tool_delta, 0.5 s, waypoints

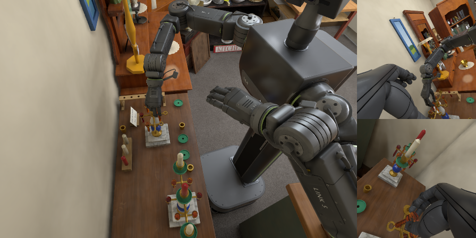R -84 659 508, 1 100 0, -10 0 -100, 14, tips 13 25 105, 20 51 105, 5 52 105, -8 36 47, -18 35 43. L 129 389 316, -12 88 46, 67 42 -62, 81, tips 13 10 103, 18 -89 104, 3 -90 105, -11 -90 102, -24 -88 86. Base. Camera 951, 0 81 58, 100 0 0

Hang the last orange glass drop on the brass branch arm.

R505501513499498500486t501511497i499494498m500494498r500499500l500500500 L500500500 B500500500
